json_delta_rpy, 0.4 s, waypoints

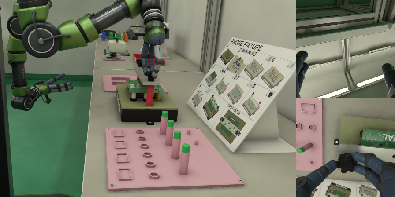R 473 -241 151, 1 0 -100, -19 98 0, 26, tips 0 -23 144, 12 21 146, -12 21 146. L 148 364 -28, 91 27 31, -32 94 14, 126, tips 0 75 145, 12 -74 147, -12 -74 147. Base. Camera 312 -1118 325, 17 95 -28, 99 -16 6

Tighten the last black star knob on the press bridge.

{"right": {"position": {"x": 0.8, "y": 0.9, "z": 1.4}, "rotation": {"roll": 0.0, "pitch": 0.1, "yaw": -2.3}, "grip": 0.10, "thumb": {"thumb_x": 0.0, "thumb_y": 11.0, "thumb_z": -3.0}, "index": {"index_x": 0.0, "index_y": -9.0, "index_z": -2.0}, "middle": {"middle_x": 0.0, "middle_y": -9.0, "middle_z": -2.0}}, "left": {"position": {"x": -0.2, "y": 0.5, "z": -0.2}, "rotation": {"roll": -0.1, "pitch": 0.0, "yaw": 0.0}, "thumb": {"thumb_x": 0.0, "thumb_y": 0.1, "thumb_z": 0.0}, "index": {"index_x": 0.0, "index_y": -0.1, "index_z": 0.0}, "middle": {"middle_x": 0.0, "middle_y": -0.1, "middle_z": 0.0}}, "base": {"forward": -0.2, "left": 0.1, "turn_left": 0.0}}
